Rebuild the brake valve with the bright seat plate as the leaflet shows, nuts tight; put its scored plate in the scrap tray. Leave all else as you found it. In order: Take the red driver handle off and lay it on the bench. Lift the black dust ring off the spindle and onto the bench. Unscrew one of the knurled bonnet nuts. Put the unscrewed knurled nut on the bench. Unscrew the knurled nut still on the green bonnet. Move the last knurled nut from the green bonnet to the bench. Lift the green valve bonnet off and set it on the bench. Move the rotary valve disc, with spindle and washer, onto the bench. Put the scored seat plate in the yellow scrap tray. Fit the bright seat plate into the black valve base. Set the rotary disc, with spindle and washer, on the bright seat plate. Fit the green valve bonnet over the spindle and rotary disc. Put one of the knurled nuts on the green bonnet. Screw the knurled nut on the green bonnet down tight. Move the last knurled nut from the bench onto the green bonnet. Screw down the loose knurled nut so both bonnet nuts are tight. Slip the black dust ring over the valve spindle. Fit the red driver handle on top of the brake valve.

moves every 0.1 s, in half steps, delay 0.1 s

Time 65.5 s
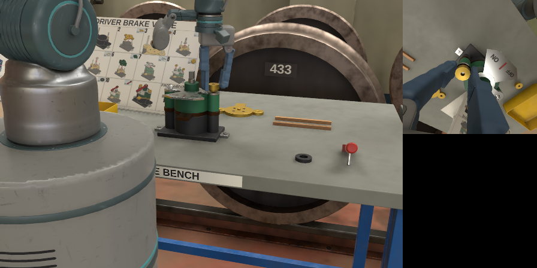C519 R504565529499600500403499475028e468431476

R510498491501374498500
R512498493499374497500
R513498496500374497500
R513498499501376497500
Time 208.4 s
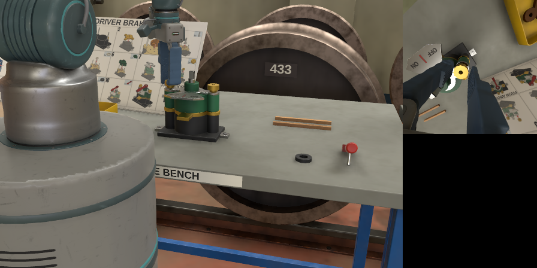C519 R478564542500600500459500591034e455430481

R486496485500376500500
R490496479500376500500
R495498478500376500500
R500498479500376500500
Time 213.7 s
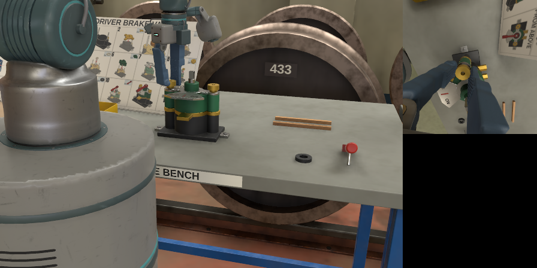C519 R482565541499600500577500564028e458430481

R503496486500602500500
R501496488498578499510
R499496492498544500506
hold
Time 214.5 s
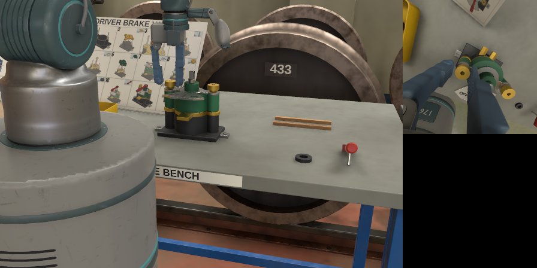C519 R483565538500600500600500491034e458429479

R502496510500412500500
R497496514500388500500
R488496516500378500500
R484498514500376500500
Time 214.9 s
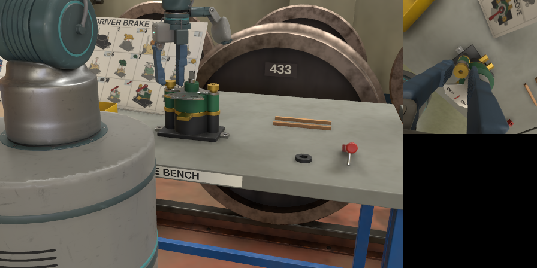C519 R484564540500600500590500544034e459430480

R483498509500376500500
R481498505500376500500
R480496501502376499500
R479498497502374500500
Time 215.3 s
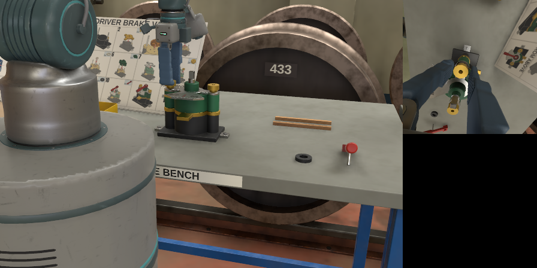C519 R481564543500600499524501597034e457431482

R480498492500374500500
R480498490500376500500
R484496486500376500500
R486496482500376500500
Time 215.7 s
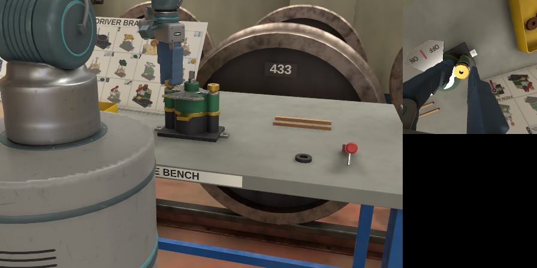C519 R477564542500600500440501580034e455430481

R490498479498376501500
R493498479498376501500
R500498479500376500500
R503498480500376500500
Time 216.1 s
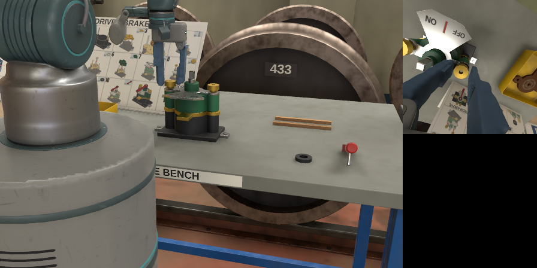C519 R475564539500600500400500505034e454428479

R507498481500376500500
R511498483498376499500
R515498486498376499500
R516498488499376499500
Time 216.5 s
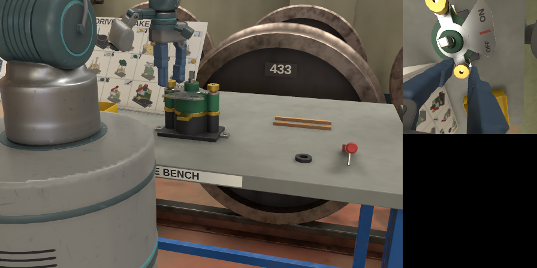C519 R477564535500600500432500427034e455427477

R517496493499376498500
R518498496499376498500
R516498502500376498500
R515500508500378500500
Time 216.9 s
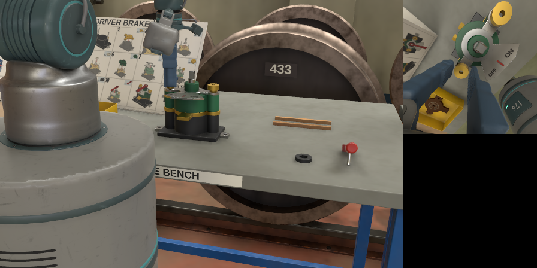C519 R480564534500600500513500401034e456427477

R509498510500396500500
R504498509501422498482
R499498504501456499500
hold
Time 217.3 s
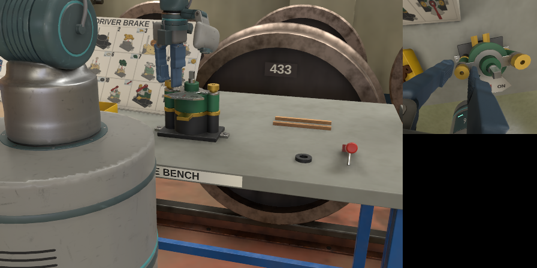C519 R483565536500600500576500434034e458428478

hold
hold
hold
hold
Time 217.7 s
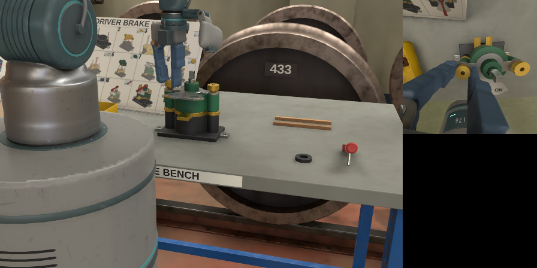C519 R482565536500600500580500440028e458429478

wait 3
R499500498
hold
hold
R496500495500526500500
R495500494500558500500
R491500492501590502500
R487500493501610501500
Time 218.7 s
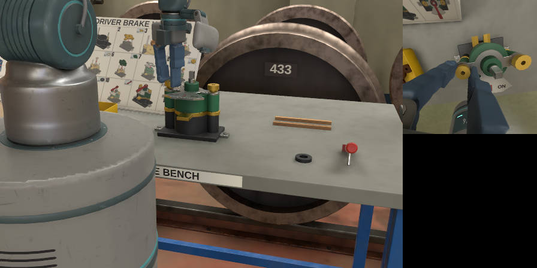C519 R482565536500600500568500427028e457428478

R484500495502622501500
R484500498502626501500
R484500501502626500500
R484500505502626502500
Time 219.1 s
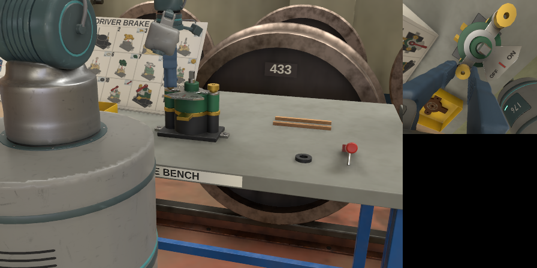C519 R479565535501600499494500400028e456428478

R486500508502626501500
R489500509503626501500
R492500512503624500500
R495500514503624500500
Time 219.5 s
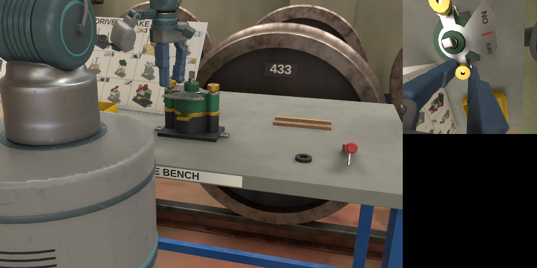C519 R477565536500600499419500441028e455428479

R498500514503626499500
R501500515502626498500
R504500514502626498500
R507500513501626498500
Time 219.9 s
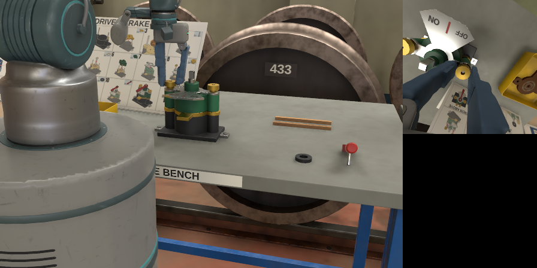C519 R476565539500600499403500525028e455429480

R512500510502626499500
R514500507502626499500
R515500504501624498500
R515500501501624498500
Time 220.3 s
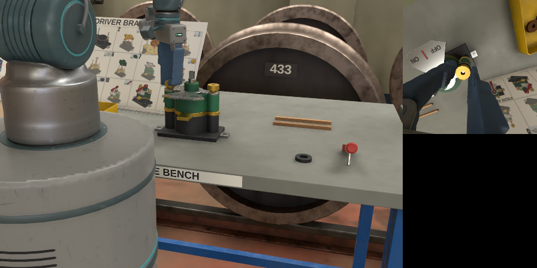C519 R478565541499600499457500590028e456430481

R515500497500626498500
R514500494500626498500
R512500491500626498500
R512500488499626498500
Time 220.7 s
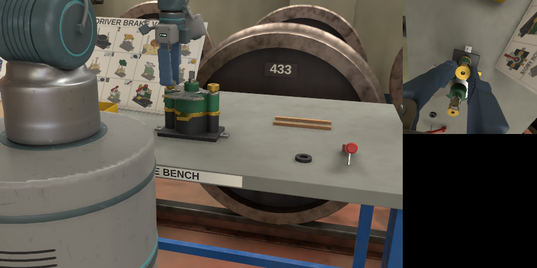C519 R481565542499600500542500591028e457430481

R509500486500626500500
R506500484500620500500
R503500486498602499500
R501500488498578501510
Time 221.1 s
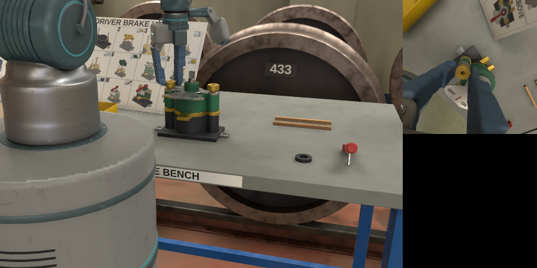C519 R483565540500600501593500536028e458430480

R499500492498546502506
hold
hold
R498496498500494498500
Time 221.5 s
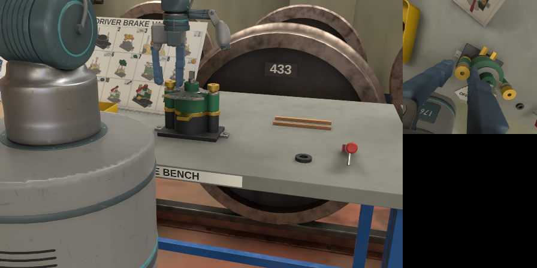C519 R483565538499600500599501489035e458430480

R502496502500472498500
R503496506500444500500
R500496510500412500500
R497496514500390500500
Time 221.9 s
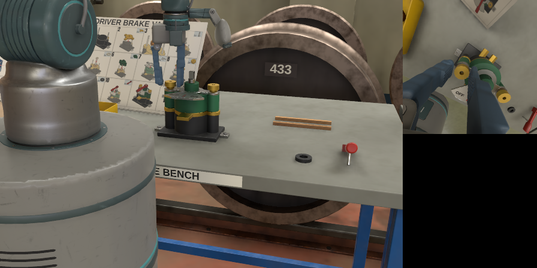C519 R484565539500600500600500509035e459430480

R490496516500378500500
R485498513500376500500
R482498509502376501500
R481498505501376502500
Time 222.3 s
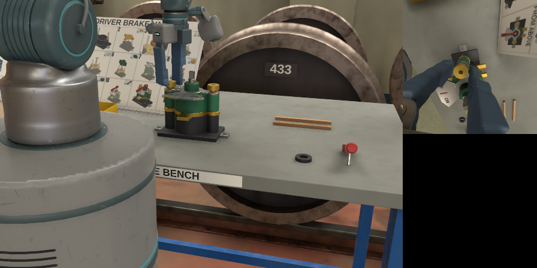C519 R482565542500600499562501578035e458431482

R479496502502376499500
R479496497502376500500
R480496492500376500500
R482498490500376500500
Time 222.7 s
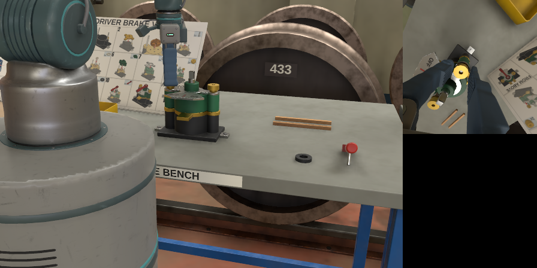C519 R479565543500600500480500598035e456430482

R484498486500376500500
R488498483500376500500
R490498479500376500500
R493498479498374501500
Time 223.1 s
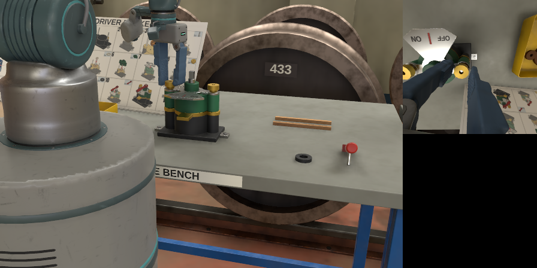C519 R476565541500600500418500557035e455429480

R498498480498374501500
R503498480498376500500
R507498481500376500500
R511496483500376500500
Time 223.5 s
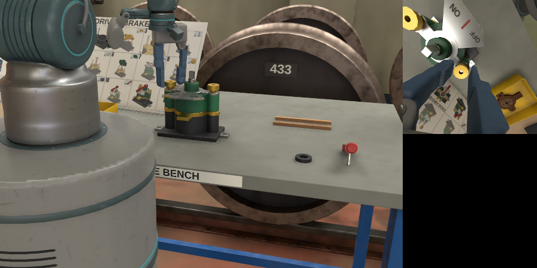C519 R475565537500600500407500462035e454428479

R515498486500376500500
R516498488499376499500
R517498493499376498500
R518498496499376498500
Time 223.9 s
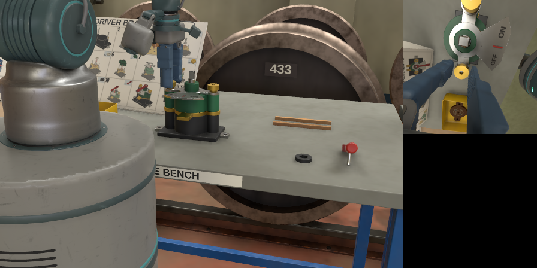C519 R478565534500600500470500405035e456427477

R518498502500376498500
R515498506500378498500
R509498510501396498500
R503500511500422500482
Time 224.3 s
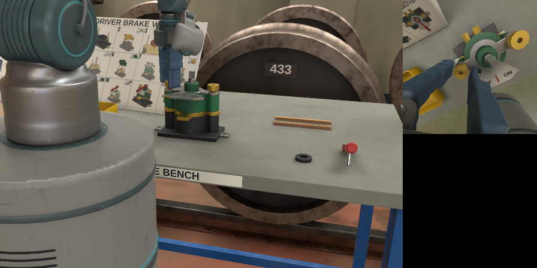C519 R482565535500600500553500415035e457428478

R499500507500458500500
R498498501502484499500
R499498498502498499500
hold
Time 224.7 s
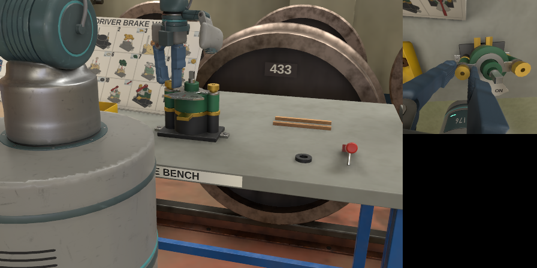C519 R483565536500600500580500440029e458429479

R498498497
hold
hold
R496498495501528502500
R492498493501558502500
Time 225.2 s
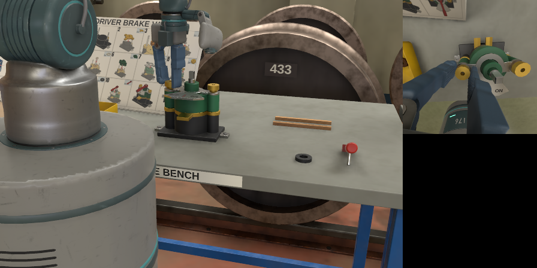C519 R482565536500600500580500439029e458429479

R489498491501588502500
R485498492501608501500
R484498495502620501500
R484498498502622501500
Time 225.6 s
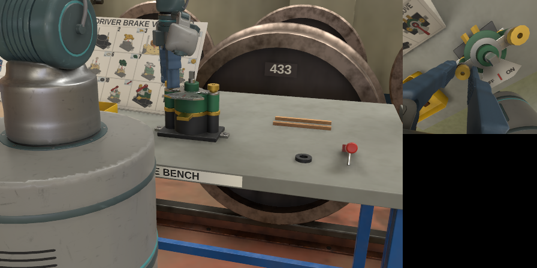C519 R481565535501600500536500407029e457428478

R484498502502622502500
R484498505502624502500
R486498508502624501500
R488498511503622501500
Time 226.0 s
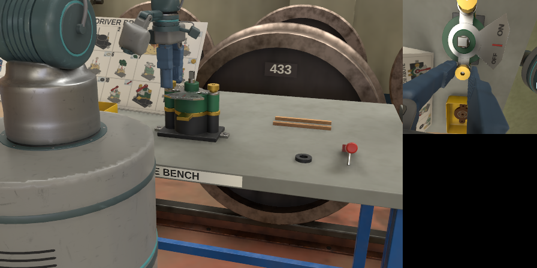C519 R478565535501600499443500418029e455428478

R491498514503622500500
R495498514503620500500
R497498512503602499500
R500498510504578499500
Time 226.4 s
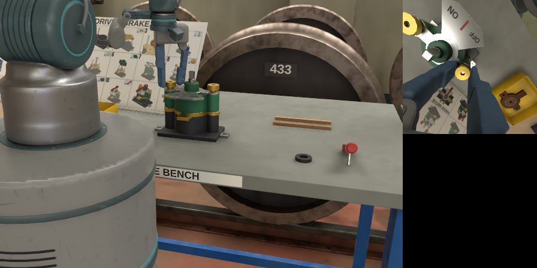C519 R476565538500600498401500488029e455429480

R500498508504558498500
R500498506502546498500
R501498506502550500500
R504498507502558500500
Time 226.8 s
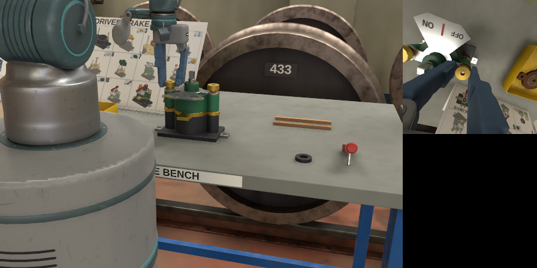C519 R476565539500600499403500524029e455429480

R505498507500566500500
R505498506500566500500
R506498506502566499500
R507498505502568499500
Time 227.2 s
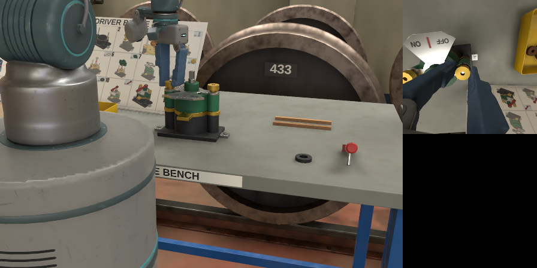C519 R477565541499600499426500567029e456430481

R507498504501568499500
R508498503501566498500
R499498497500500500500
hold
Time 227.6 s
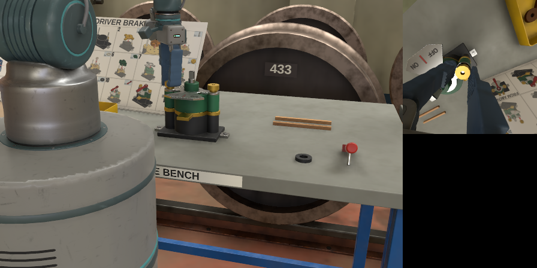C519 R478565542499600500462500592029e456430482

hold
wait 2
R497498498498502499500
R498498499498514499500
R500498500498530499500
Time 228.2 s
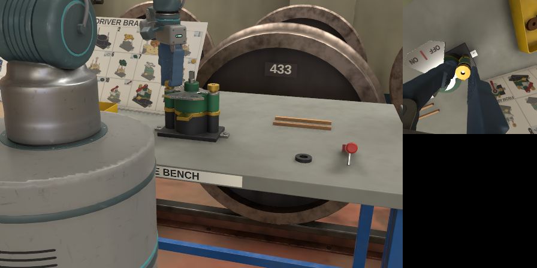C519 R478565541499600500449500586029e456430481

R502498501499548497500
R504498502501558498500
R504498501501556498500
R504498501500546500500
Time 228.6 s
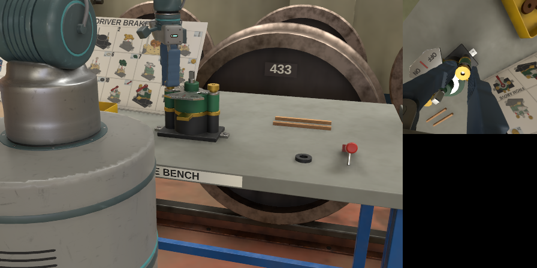C519 R478565542500600500475500597028e456430482

R502498500500526500500
hold
R500498498500504498500
hold
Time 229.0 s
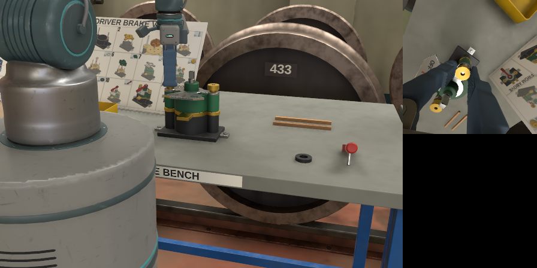C519 R479565542499600500495500600028e457431482

hold
hold
R498498500500502500510
R498498500500502500508
hold
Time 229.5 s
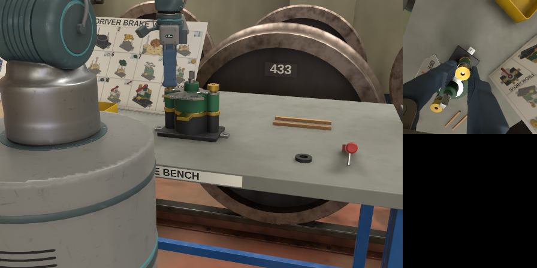C519 R479565542499600500495500600028e457430482

hold
R498488498
R498470500
R500452500
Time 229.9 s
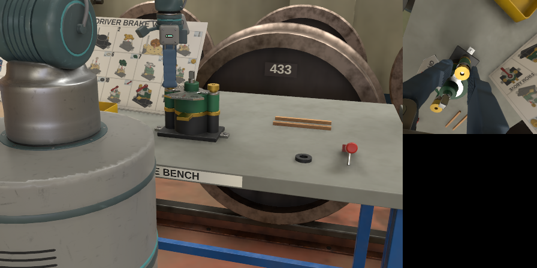C519 R479565542499600500496500600036e456430482

R502438498
R516442495500504500507
R538458489500512500500
R565476482498522500500
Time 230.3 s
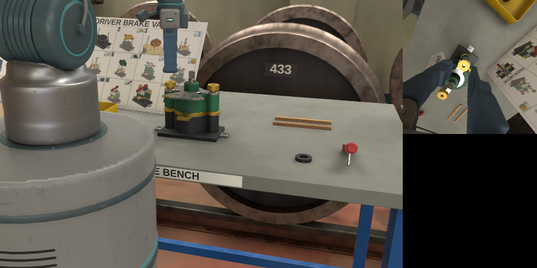C519 R480554542500600500497500600038e455427476

R588480476498530500500
R599482474500534498500
R596484471500534498500
R577498475500526498500
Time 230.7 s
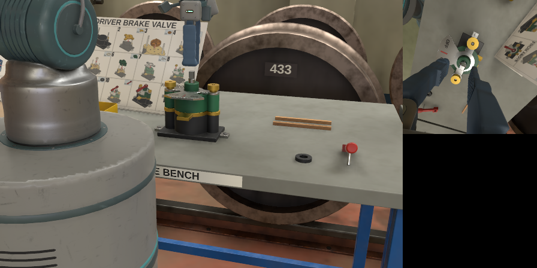C519 R494551539499600499513501599043e461427473

R552518484500516498500
R527544493499508498500
R507564496
R499568496
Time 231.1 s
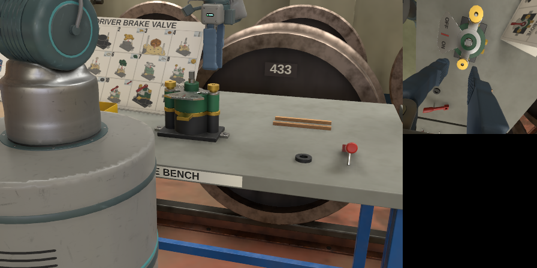C519 R509554535499600499529501596043e467429474

R497552497
R498528494
R495512491
R495502491
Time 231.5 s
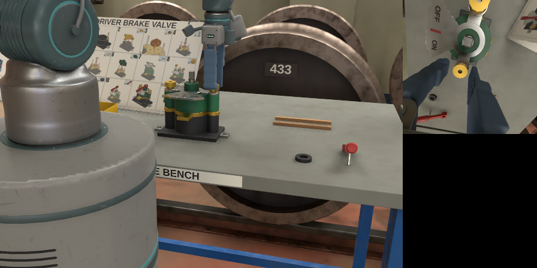C519 R509565535500600499529501596043e471433479

hold
hold
R499496498500500500473
hold
hold
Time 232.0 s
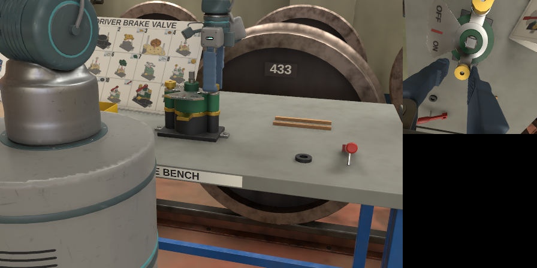C519 R508566534500600499529501596043e471433479

R498498499
hold
hold
hold
hold
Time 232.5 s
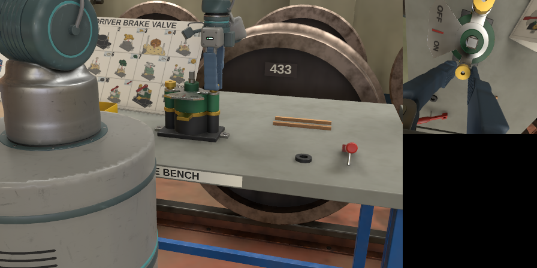C519 R508566533500600499529501596028e471433479

R500498500500514500500
R502498499500530500500
R504498499500548500500
R506498498499556498500
R497498499500492500500
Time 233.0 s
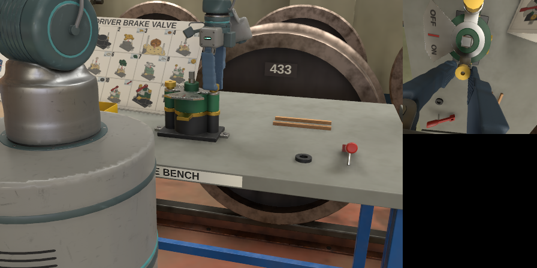C519 R509566533499600499545501589028e471433479

hold
hold
hold
hold
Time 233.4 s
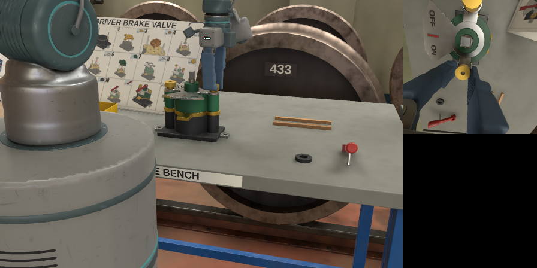C519 R509566533500600499542501591028e471433479

R499496498500512500500
R501496497502530499500
R503496496502550499500
R504496495500562500500
R504496495500558500500
